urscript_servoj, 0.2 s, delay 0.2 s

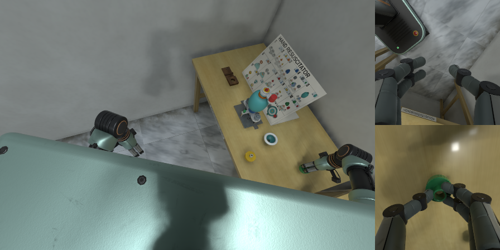R joints 4 37 56 41 -67 -134, 371 -549 781, 0 1 -100, -39 92 1, 11, tips 0 -14 145, 12 14 147, -12 14 146. L joints -27 16 128 14 -100 -118, 270 278 919, 0 0 -100, 62 79 0, 36, tips 0 27 145, 12 -27 147, -12 -26 146. Torso joints 866. Base. Camera 110 11 1605, 41 8 -91, 20 -98 0
servoj([0.0615, 0.6441, 0.9789, 0.7198, -1.1692, -2.3431]) # right
rq_move(233) # right
set_thumb([0.000, -0.014, 0.145]) # right
set_index([0.012, 0.014, 0.147]) # right
set_middle([-0.012, 0.014, 0.146]) # right
servoj([-0.4674, 0.2791, 2.2341, 0.2526, -1.7467, -2.0630]) # left
rq_move(182) # left
set_thumb([0.000, 0.027, 0.145]) # left
set_index([0.012, -0.027, 0.147]) # left
set_middle([-0.012, -0.026, 0.146]) # left
set_torso([0.866])
set_base([0.000, 0.000, 0.0000])

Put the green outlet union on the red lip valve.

servoj([0.2616, 0.5720, 0.9539, 0.6135, -1.3246, -2.3998]) # right
rq_move(255) # right
set_thumb([0.000, 0.009, 0.133]) # right
set_index([0.012, -0.005, 0.138]) # right
set_middle([-0.012, -0.004, 0.138]) # right
servoj([-0.4683, 0.2795, 2.2348, 0.2529, -1.7461, -2.0626]) # left
set_base([0.000, 0.000, 0.0003])
